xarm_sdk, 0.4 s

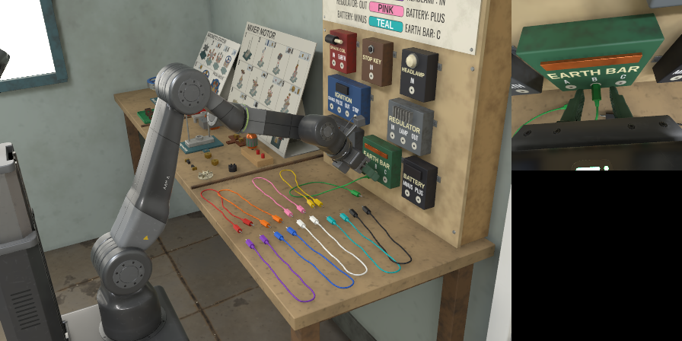R 754 -11 904, 71 -1 -71, -1 -100 0, 40. Base. Camera -46 -1096 1541, 36 83 -42, 91 -42 -6
arm.set_servo_cartesian([753.6, -10.8, 903.8, 179.8, -44.9, -0.2])
arm.set_gripper_position(312)
base.move(0.0, 0.0, 0.0)

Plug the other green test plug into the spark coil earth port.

arm.set_servo_cartesian([720.2, -10.8, 931.4, 180.0, -43.8, 0.1])
base.move(-0.1, 0.0, 0.0)
